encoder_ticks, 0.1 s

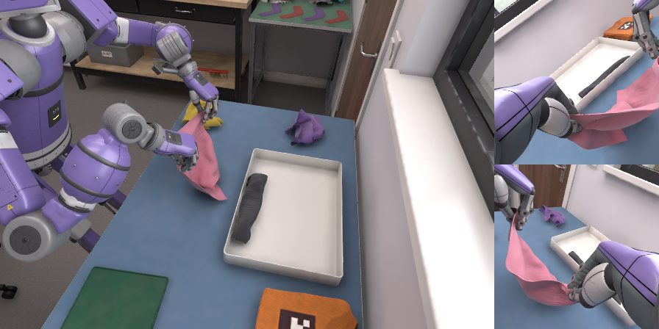R joints 59 30 -33 128 48 -91 34, 434 -36 183, -11 22 -97, 88 48 0, 0, tips 14 40 124, 21 51 125, 5 50 125, -12 47 122. L joints 66 60 -43 139 48 -82 53, 425 161 185, -1 -7 -100, -98 21 0, 0, tips 12 -47 123, 22 -51 126, 1 -51 125, -12 -47 122. Torso joints 432. Base. Camera 725 -596 762, -15 71 -69, 97 23 3
2723,2384,1676,3508,2589,1010,2436,0,14,40,124,21,51,125,5,50,125,-12,47,122,2800,2730,1563,3625,2598,1109,2656,0,12,-47,123,22,-51,126,1,-51,125,-12,-47,122,432,0,0,2048

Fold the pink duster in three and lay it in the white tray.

2719,2392,1693,3525,2588,995,2468,0,21,77,103,19,28,114,5,40,120,-12,47,122,2818,2701,1559,3624,2592,1074,2679,1,20,-82,102,18,-27,113,5,-40,119,-12,-48,122,432,0,0,2048
